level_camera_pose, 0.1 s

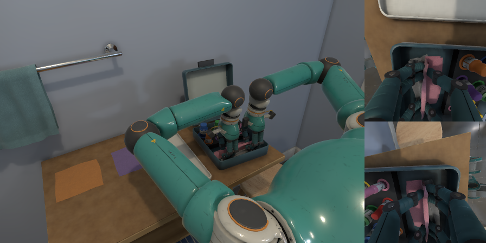R 223 561 704, -4 100 9, 38 10 -92, 1, tips 0 -10 144, 12 8 145, -12 8 145. L 128 561 664, -3 99 10, -39 -11 91, 2, tips 0 10 144, 12 -9 146, -12 -9 146. Camera 593, -3 54 84, 100 5 0
R556640426496600509538510408001t500500500i500500500m500500500 L532640416497599510461489591002t500500500i500500500m500500500

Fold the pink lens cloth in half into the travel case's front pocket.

R556640426496600509538510408024t500489502i500511501m500511502 L532640416497599510461489591023t500510501i500490501m500490501
